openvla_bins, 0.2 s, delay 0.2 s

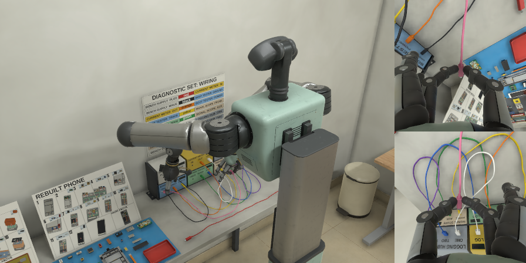R 179 204 1941, 1 74 67, -91 29 -31, 7, tips 0 -15 144, 23 81 144, 0 10 146, -23 81 144. L -137 273 1796, -15 85 51, -9 50 -86, 7, tips 0 14 145, 23 -81 144, 0 -10 146, -23 -80 144. Base. Camera 1299, -3 -86 -50

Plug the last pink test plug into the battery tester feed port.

96 138 135 128 115 120 0 128 128 128 128 128 128 128 128 128 128 128 128 128 128 128 128 128 128 0 128 128 128 128 128 128 128 128 128 128 128 128 128 128 128
